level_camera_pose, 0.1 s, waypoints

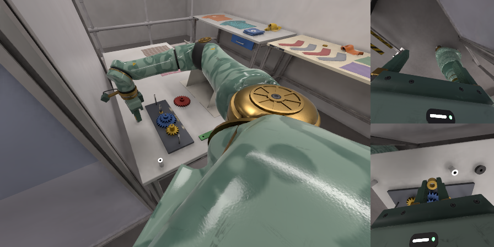R -217 441 438, 0 100 1, -57 0 82, 22. L -489 285 -259, 0 100 1, 47 -1 88, 110. Base. Head -62 48. Camera 1384, 0 74 67, 100 0 0
R446610359500600501443500582022 L378571185500600501547499588110 B500500500 E500500

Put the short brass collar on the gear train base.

R448605363501600501436500577010 L378571185500600500547500588110 B500501500 E501500
